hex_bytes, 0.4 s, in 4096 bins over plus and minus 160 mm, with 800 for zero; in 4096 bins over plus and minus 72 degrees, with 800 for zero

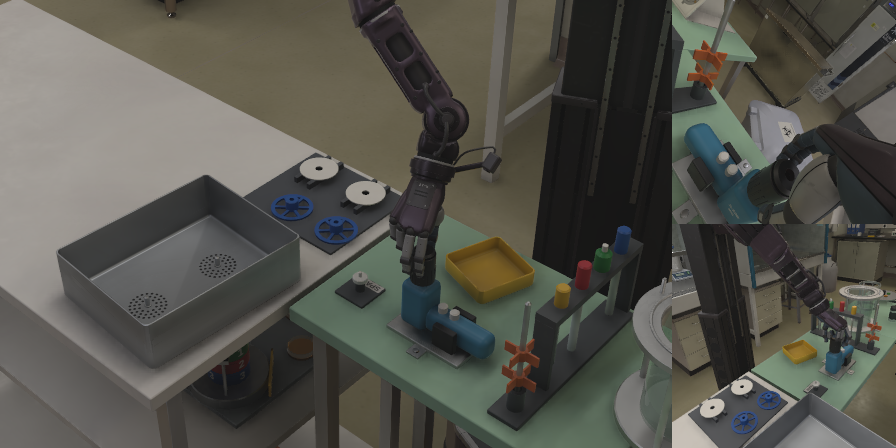R 118 1034 1254, 1 100 0, -45 1 -90, 44, tips 12 11 104, 20 67 106, 5 68 105, -8 33 55, -18 32 50. Base. Camera 1164, 0 61 79, 100 1 0

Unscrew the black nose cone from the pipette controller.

7FD7FB805800804D4075A800800800800800800800800800800800800800800800800800800
